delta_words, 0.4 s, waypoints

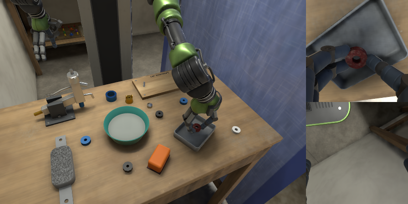R -423 457 755, 0 98 -18, 3 -18 -98, 126, tips 0 -75 146, 12 74 147, -12 74 147. L 184 518 420, 0 100 1, 99 0 16, 20, tips 0 20 145, 12 -18 145, -12 -17 146. Camera 563, 4 70 71, 100 -6 0

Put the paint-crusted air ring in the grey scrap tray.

R right 0i500500500m500500500 L left 1 down 24 tipaway 0 close 15t500486496i500512496m500513495
